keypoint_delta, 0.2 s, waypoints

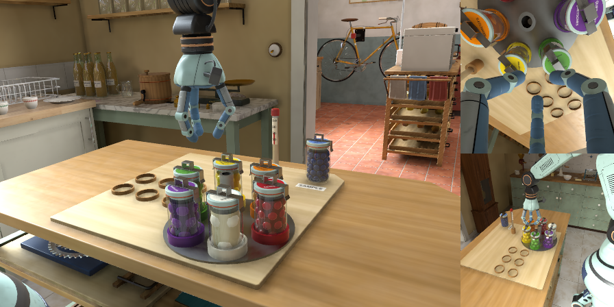R -61 181 730, 0 100 1, -99 0 13, 37, tips 0 -27 146, 23 14 146, -23 13 146. Base. Camera 366, -1 30 95, 100 4 0

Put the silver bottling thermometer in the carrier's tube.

R544482531504499492497499507t500500500i500500500m500501500 B500500500
